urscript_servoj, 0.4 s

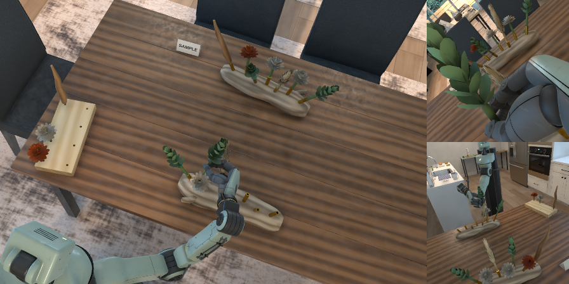R joints 17 40 113 63 -105 61, 644 78 302, -9 92 -37, 97 0 -23, 5, tips 19 42 149, 30 66 150, 9 67 150, -13 52 68. Torso joints 439. Camera 146 -364 1746, 35 31 -89, 78 -62 9
servoj([0.2984, 0.7034, 1.9649, 1.0928, -1.8408, 1.0611])
rq_move(243)
set_thumb([0.019, 0.042, 0.149])
set_index([0.030, 0.066, 0.150])
set_middle([0.009, 0.067, 0.150])
set_ring([-0.013, 0.052, 0.068])
set_torso([0.439])

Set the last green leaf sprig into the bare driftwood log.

servoj([0.3478, 0.7727, 1.6944, 0.9821, -1.7990, 0.8926])
rq_move(255)
set_thumb([0.018, 0.054, 0.145])
set_index([0.030, 0.062, 0.148])
set_middle([0.008, 0.060, 0.146])
